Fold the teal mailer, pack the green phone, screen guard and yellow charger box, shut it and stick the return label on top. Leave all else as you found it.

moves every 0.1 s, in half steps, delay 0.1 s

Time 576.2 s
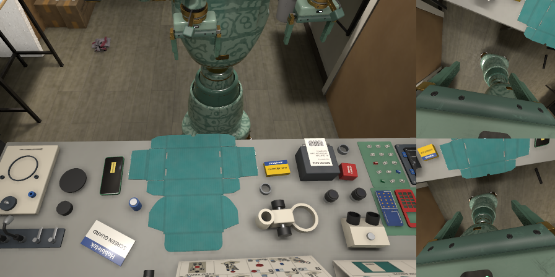C558 R492638411499600499401499490110e423595430 L579641430500600499400500490110e637596473

R500462500e502456513 L500460500e496458507
R500460500e502456513 L500460500e495456506
R500464500501500499500e502458510 L500464500500500500500e495458506
R500472500e502464507 L500472500e496462504
R500484497e502474504 L500484500e497474503
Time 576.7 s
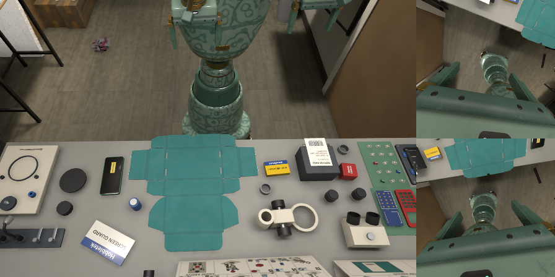C558 R492628411500600499401500490110e424583433 L579631430500600499401500490110e636584474

L500494500
hold
hold
L500496500500500500500
L499496501
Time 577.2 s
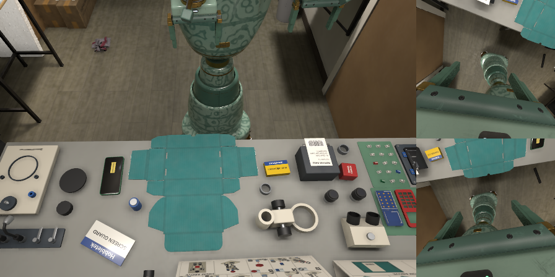C558 R493627410500600499401500490110e424580434 L579630429500600500400500490110e636581475

hold
B503497499
B507493498
B511489497
B515485495
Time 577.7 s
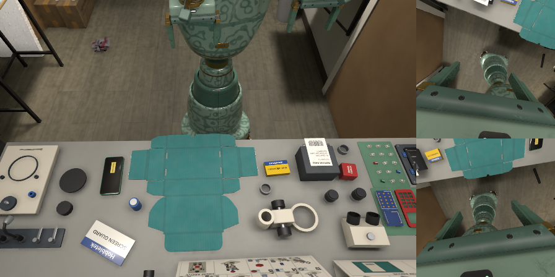C558 R491627408500600499401500490110e422580433 L577630427500600499400500490110e634581473

B519481494
B522478494
B524476493
B525475492
B526474492
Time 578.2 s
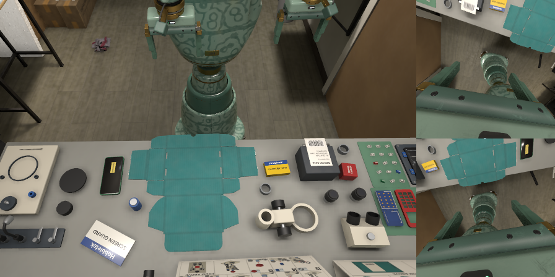C558 R478627397500600499400500492110e411580423 L565630414500600500400500493110e624581459

B526474492
B525475493
B523477493
B521480494
B518483495
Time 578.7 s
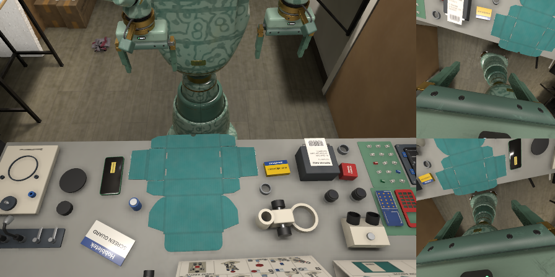C558 R463627383500600499400500495110e397580412 L550630398500600500400500496110e610581441

B514486496
B510490497
B505495498
hold
hold
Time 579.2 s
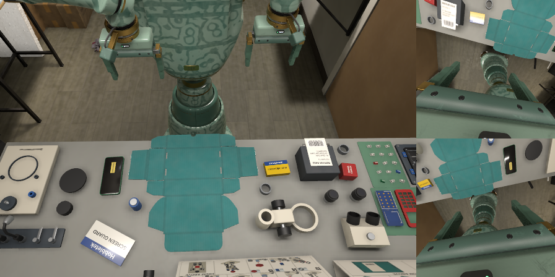C558 R456627378500600499400500496110e390580406 L544630391500600500400500497110e603581433

hold
hold
hold
hold
hold
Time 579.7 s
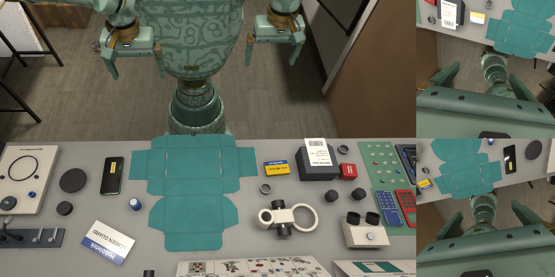C558 R456627378500600499400500496110e390580406 L544630392500600500400500497110e603581433

L500500500
L500506497500504497500
L498514493501510496500
L495524488500516494500
L492536482499522492500e487522467
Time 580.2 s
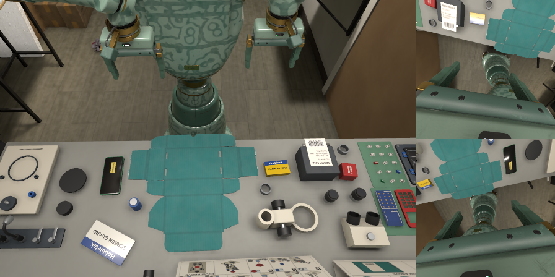C558 R457627378500600499400500496110e390580406 L544632391502600500400502502110e603581432

L490546478501528490500e485530460
L486558474502534489500e479538452
L481568473502540489500e473548446
L474578475504546490500e471560445
Re500500500 L468588479504550490500e468572445
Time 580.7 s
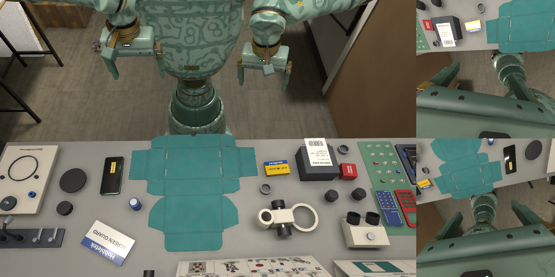C558 R457627378500600499400500496110e390580406 L540647384512599500406512532110e598590420

L459596483504552493500e466584448
L451602489504556496500e463596454
L445604496506556500500e461604463
L440606508504556501500e457612473
L434606517504554504500e455618484
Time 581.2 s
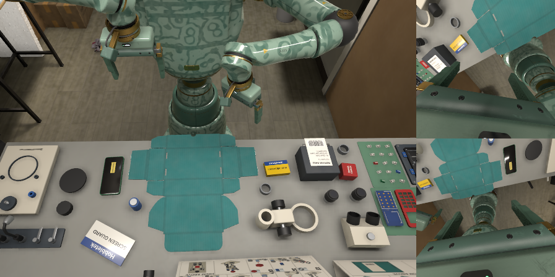C558 R457627378500600499400500496110e390580406 L528674381517599498433513573110e588613407

L431602527505552507500e457622497
L430596534505548510500e457620510
L432588538504542511500e457614521
L436578542504538511500e459606531
L439570545504534511500e461598538
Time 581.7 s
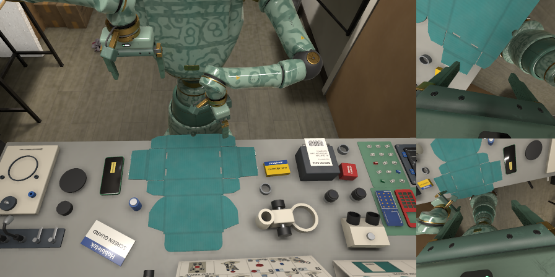C558 R457627378500600499400500496110e390580406 L510700389510599498471505595110e576643407

L445560545502528510500e464586540
L454550543501522508500e470572540
L463540536501518508500e476560540
L471530530502514507500e481546534
L479522524502510504500e485532526
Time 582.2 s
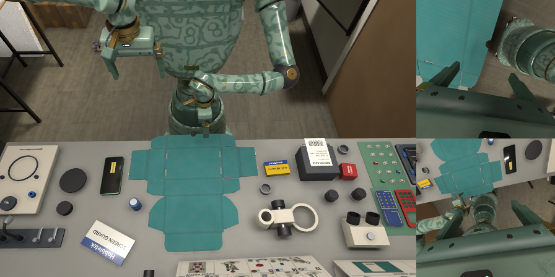C558 R457627378500600499400500496110e390580406 L497714399502600499493501600110e567664416

L487512515500506503500e490520518
L493504507
hold
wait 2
R501500501
R504502501500500497500
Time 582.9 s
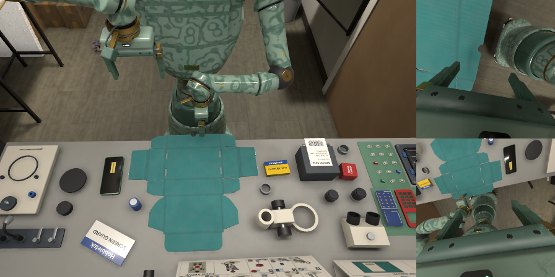C558 R457627378500600499400500496110e390580406 L495716402500600500496500600110e564669420

R513508501502500494500
R520514502504500490500
R530518502506500484500e499518492
R540522503507500480500e501520490
R549524505508500475500e502528486
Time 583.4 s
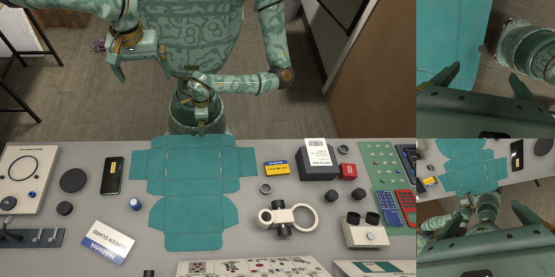C558 R461630378507600502400507496110e390583405 L495716402500600500496500600110e564669420

R558526506511502470500e499540483
R566526510515506465500e499544483
R574524512519510461500e499550483
R582520513521512455500e499558483
R586514512527518452500e498564485
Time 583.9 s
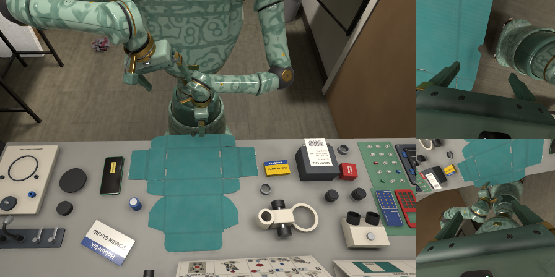C558 R477636380535593513406535502110e391592400 L495716402500600500496500600110e564669420

R588504509531524447500e499572486
R588494506536528444500e499580489
R583484496543534442500e497582495
R576476484549540442500e499584499
R564472466554546441500e496588504
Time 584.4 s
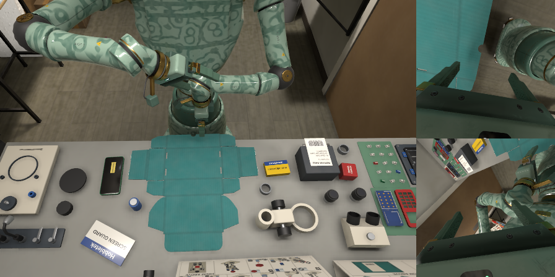C558 R500637382576560525435567537110e391611397 L495716402500600500496500600110e564669420

R551474449559552442500e496594510
R531480429566558443500e498596517
R510494413570562445500e497598524
R487516397575566449500
R463542388579570453500
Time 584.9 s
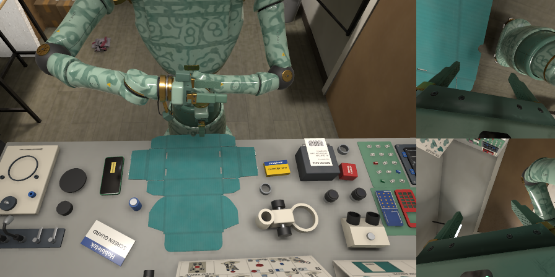C558 R512631367600506499498547588110e391634399 L495716402500600500496500600110e564669420

R440572386582572455500
R421606396584574459500
R402640411586576463500e502590561
R388668433585576471500
R379692465584576478500
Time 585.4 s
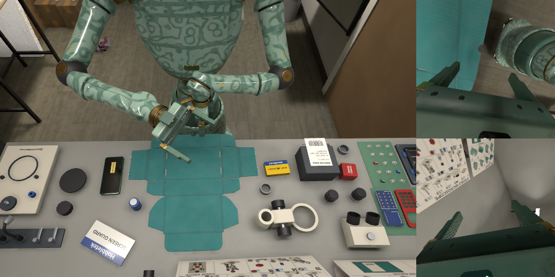C558 R496653339577496436559467574110e390657411 L495716402500600500496500600110e564669420

R376704495580576485500
R387702513575572497500
R416672511571564507500e544544526
R449622498568556501500
R477576490566552486500
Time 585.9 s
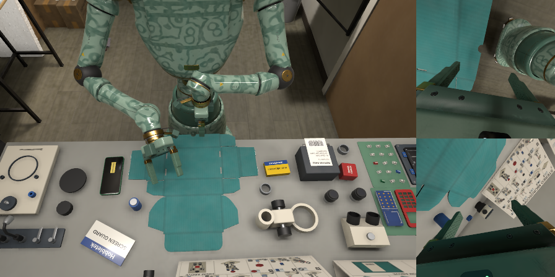C558 R467703335527546416576436489110e394673425 L494716402500600500496500600110e564669420

R490548496562552472500e562500469
R501532511559550467500e555494471
R511524523559546467500e549494474
R523518531556540467500e547492477
R532510536552534471500e541492480
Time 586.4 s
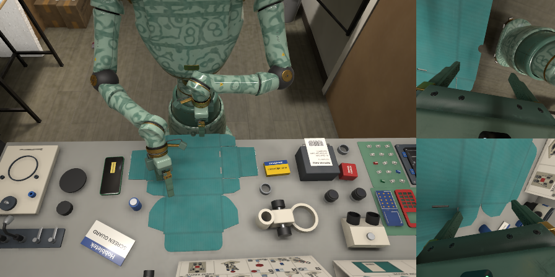C558 R465717336511584447542448426110e410674419 L495716402500600500496500600110e564669420

R536502537548528473500
R538496539545522476500
R536494537540518479500
R535490533534514482500
R530488529529510485500
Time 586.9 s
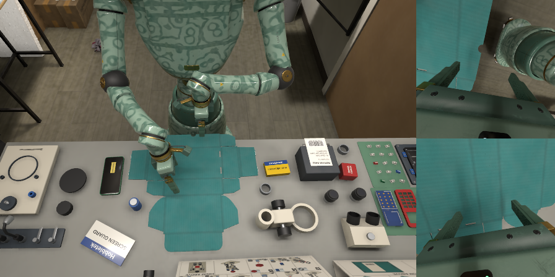C558 R474718346524596483512480403110e420672415 L495716402500600500496500600110e564669420

R527488524522506487500
R521490519518504489500
R515492513514504493500
R508494509508502497500
hold
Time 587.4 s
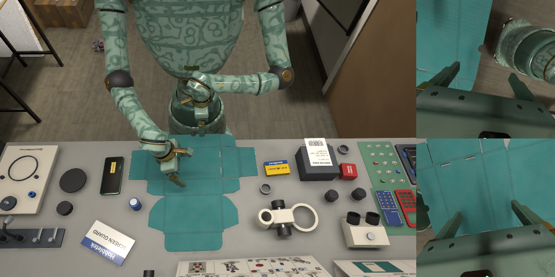C558 R480716352533594500504499400110e424670413 L495716402500600500496500600110e564669420

hold
hold
R504512501500502500480 L500512506500502500460
R507526501 L502526510500502500460
R507536501 L503538505500502500460
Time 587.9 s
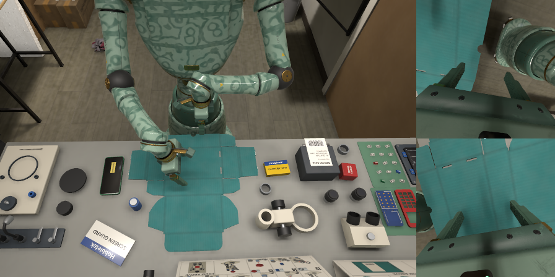C558 R481717352534594501503500400091e424670413 L495718403500600500497500600074e564670421

R503540500 L501542499500500500460
R500538500 L500544494500500500460
R499532501 L498542493499500501464
R499522501 L499532492
R500514503 L501518490
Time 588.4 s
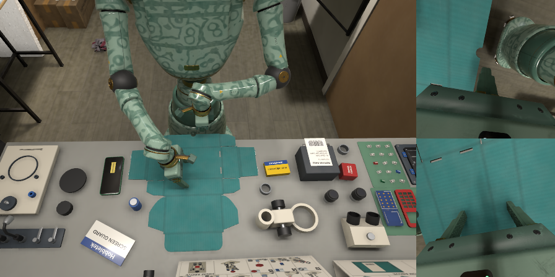C558 R482727352534594501503500400090e427671414 L495729402500600500498500600000e563674425

R500512503 L501506487500500500500
L499500486
L499494489
L501490493
L501484490
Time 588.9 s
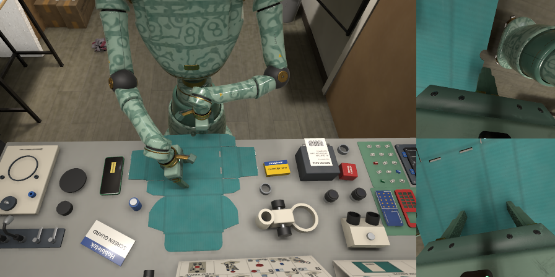C558 R482727352534594500503499400090e426671414 L495730400500600501498499600000e563674425

R500512503 L499480489
L499476486
L500474484
L499470480
L500468476
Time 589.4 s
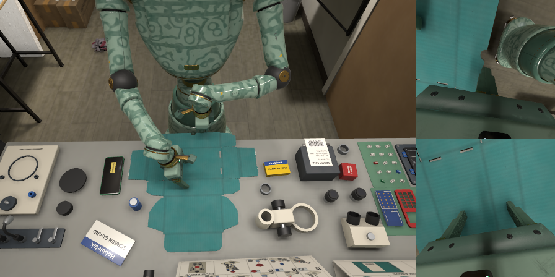C558 R482727352534594501503500400090e427671414 L495725398500600501498499600000e563672423

L498468472
L501470469e496488486
L500476470
L500482473
L499486467
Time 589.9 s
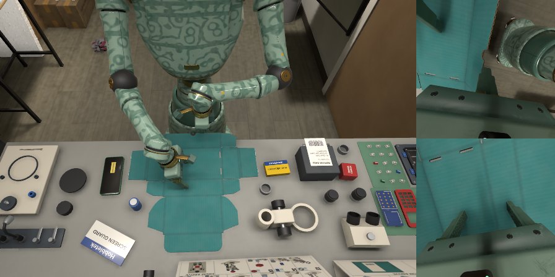C558 R482727352534594500503499400090e427671414 L495718393500600501498499600000e562669419

L501490463
L499496459494500500500
L500502457489500501500
L500510460482498500500
L501518466474498499500
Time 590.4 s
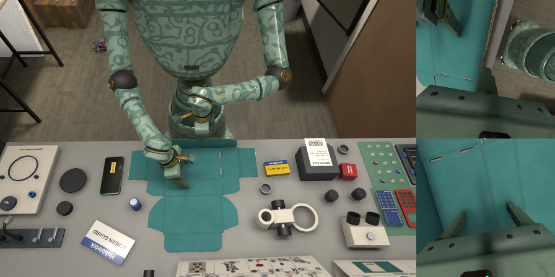C558 R482727352534594500503499400090e427671414 L495716384500600496498504600000e561667416

L502522470474500499500
L503524473479500500500
L501528477482500500500
L502528483484500500500
L501522487490500499500
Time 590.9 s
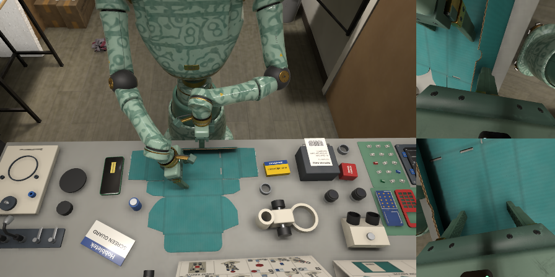C558 R482727352534594500503499400090e427671414 L495722377500597477498523597000e561670420

L501516493
L500500503501500501500
L501484514506500500500
L501472523511500499500
R499504504 L500462527516500500500
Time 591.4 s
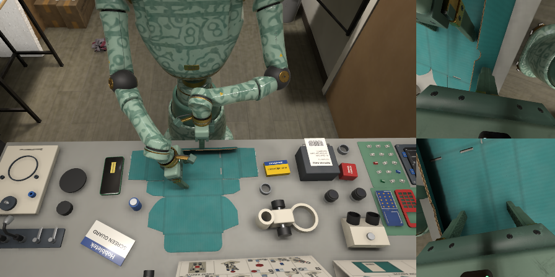C558 R482727352534594500503499400090e427671414 L495721378501597477498523597000e561670420

R493458505 L501454533521500500500
R486408507500504500497 L504452535521496500510
R477396514501518496500 L513456528513476506507
R469420526505536494493e459518522 L526464515504450514500e539496510
R471452533509562490500e460534545 L532478509500426521506e547508528
